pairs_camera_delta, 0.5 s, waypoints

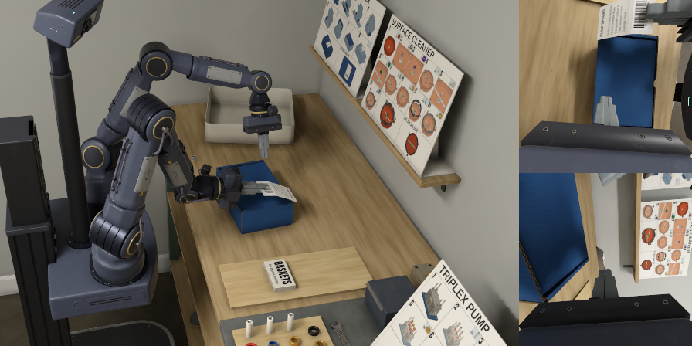R 4 43 1940, 93 1 38, 21 -85 -48, 0. L 15 -59 2093, 8 97 24, -94 15 -29, 0. Base. Camera 2102, 4 -84 -54

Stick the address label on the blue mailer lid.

R: position x=-46 y=-48 z=+84 rotation rx=+0.9 ry=+0.2 rz=-1.2 | L: position x=+0 y=-1 z=+1 grip=+1 | base forward=+0 left=+0 turn_left=+0.0
